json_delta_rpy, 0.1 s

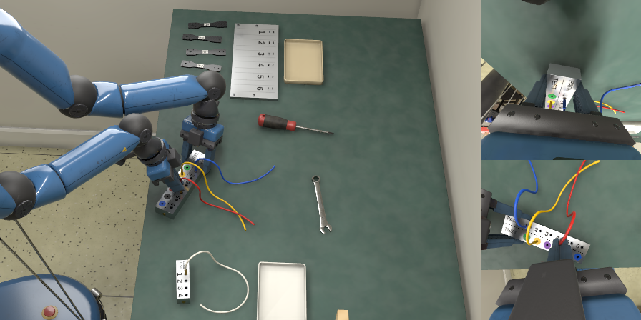R 467 258 59, 35 10 -93, 28 -96 0, 4. L 491 361 18, -10 -35 -93, 97 -26 0, 50. Camera 815 -863 1610, -11 62 -78, 98 19 2

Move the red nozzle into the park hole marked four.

{"right": {"position": {"x": -0.5, "y": -0.5, "z": -1.8}, "grip": 0.00}, "left": {"grip": 0.42}}
